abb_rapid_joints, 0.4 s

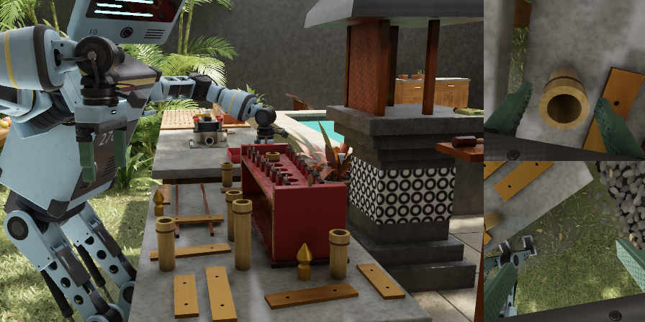R joints 52 108 -17 114 109 -92 17, 351 -507 303, 0 0 -100, 0 -100 0, 110. L joints 122 71 -116 85 94 -68 -148, 483 528 69, 0 0 -100, 35 -94 0, 70. Torso joints 402. Base. Camera 797 -1300 506, -22 95 -22, 98 22 -1
T_ROB_R: MoveAbsJ [52.4,107.9,-16.7,113.6,108.6,-92.1,17.4], vmax, fine, tool0;
T_ROB_R: g_MoveTo 110.0;
T_ROB_L: MoveAbsJ [121.5,71.5,-116.3,84.6,93.8,-67.9,-147.6], vmax, fine, tool0;
T_ROB_L: g_MoveTo 69.6;
Set_torso [401.5];
Set_base [0.0,0.0,0.0];

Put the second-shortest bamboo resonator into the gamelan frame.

T_ROB_L: g_MoveTo 22.6;
